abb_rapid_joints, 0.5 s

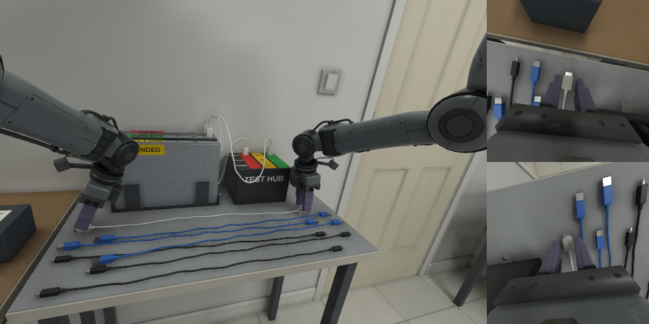R joints 7 13 -17 69 -24 -74 -52, 430 -263 31, 0 -15 -99, -100 0 0, 29. L joints 13 23 -33 64 -15 -75 -49, 435 356 31, 0 43 -90, 100 0 0, 29. Torso joints 640. Base. Camera -144 156 405, 89 -30 -35, -29 -95 10
T_ROB_R: MoveAbsJ [7.5,13.3,-17.0,69.0,-23.5,-73.8,-52.3], vmax, fine, tool0;
T_ROB_R: g_MoveTo 28.6;
T_ROB_L: MoveAbsJ [13.1,23.0,-32.6,64.1,-15.0,-75.2,-48.5], vmax, fine, tool0;
T_ROB_L: g_MoveTo 28.7;
Set_torso [640.1];
Set_base [0.0,0.0,0.0];

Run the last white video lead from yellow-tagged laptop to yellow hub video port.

T_ROB_R: MoveAbsJ [17.3,16.2,-45.7,63.6,-8.6,-84.6,-42.7], vmax, fine, tool0;
T_ROB_L: MoveAbsJ [19.9,23.0,-50.4,60.0,-6.6,-83.5,-43.4], vmax, fine, tool0;
Set_base [-0.1,0.0,0.0];
